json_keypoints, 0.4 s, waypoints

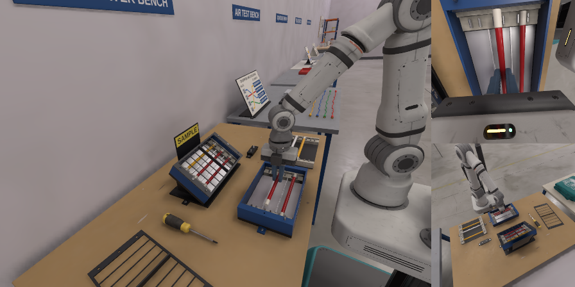R 361 171 80, -1 0 -100, -100 -9 1, 10. Base. Camera 186 752 532, 53 -71 -46, -82 -56 -8
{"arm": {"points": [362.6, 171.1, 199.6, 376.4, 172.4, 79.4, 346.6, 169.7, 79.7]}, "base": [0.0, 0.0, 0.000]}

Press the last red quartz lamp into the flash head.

{"arm": {"points": [362.4, 170.3, 167.1, 371.3, 171.1, 47.0, 351.3, 169.3, 47.2]}, "base": [0.2, 0.0, 0.000]}
